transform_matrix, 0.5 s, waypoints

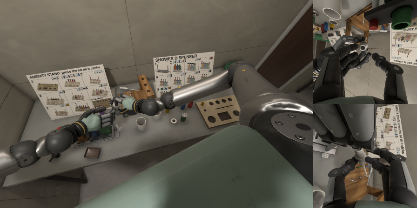R 542 -4 195, 66 56 -50, 62 -4 78, 15, tips 0 -25 147, 23 25 146, 0 7 146, -23 25 147. L 509 47 226, 57 -66 -50, 75 66 -3, 34, tips 0 27 145, 23 -25 147, 0 -25 147, -23 -25 146. Base. Head -26 55. Camera 120 -31 743, 52 -25 -82, -43 -90 0
right matrix: -0.422 0.619 0.662 0.542 0.827 -0.036 0.561 -0.004 0.372 0.784 -0.497 0.195; gripper: 0.015; thumb: 0.000 -0.025 0.147; index: 0.023 0.025 0.146; middle: 0.000 0.007 0.146; ring: -0.023 0.025 0.147
left matrix: -0.348 0.747 0.567 0.509 0.357 0.664 -0.657 0.047 -0.867 -0.026 -0.498 0.226; gripper: 0.034; thumb: 0.000 0.027 0.145; index: 0.023 -0.025 0.147; middle: 0.000 -0.025 0.147; ring: -0.023 -0.025 0.146
base: 0.000 0.000 0.000
head: -0.446 0.959

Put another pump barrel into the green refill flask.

right matrix: -0.422 0.619 0.662 0.542 0.827 -0.036 0.561 -0.003 0.372 0.784 -0.497 0.195; gripper: 0.000; thumb: 0.000 -0.022 0.147; index: 0.023 0.026 0.146; middle: 0.000 0.001 0.143; ring: -0.023 0.025 0.146
left matrix: -0.323 0.730 0.602 0.522 0.332 0.683 -0.651 0.024 -0.886 -0.010 -0.463 0.201; thumb: 0.000 0.026 0.145; middle: 0.000 -0.024 0.147
